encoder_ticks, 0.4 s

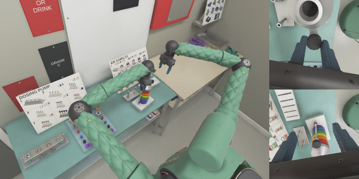R joints 137 66 -122 115 -70 93 133, 646 -408 327, 0 0 -100, -100 -2 0, 70. L joints 98 11 -84 100 99 -95 -12, 645 -196 248, 0 0 -100, -98 21 0, 28. Torso joints 631. Base. Camera 130 460 1152, 44 -49 -75, -64 -76 12
3609,2801,659,3357,1255,3110,3563,70,3164,2168,1088,3191,3172,963,1914,28,631,0,0,2048

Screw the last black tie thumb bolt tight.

3610,2802,660,3357,1255,3111,3563,70,3149,2165,1104,3191,3158,946,1561,19,630,0,0,2048
